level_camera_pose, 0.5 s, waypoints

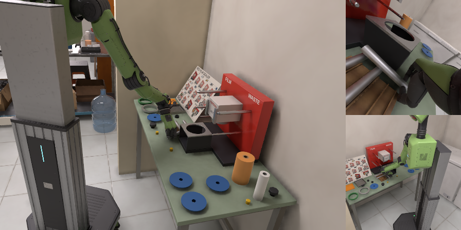R 49 764 1249, 4 100 1, 42 -1 -91, 7, tips 18 31 107, 18 61 108, 7 44 67, -10 40 59. Base. Camera 775, 3 44 90, 100 -8 0
R512691562504600501542499409007t500500500i500500500m500500500r500500500 B500500500

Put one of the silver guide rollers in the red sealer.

R506691559505600502542499409000t500506497i501493496m500500496r500501497
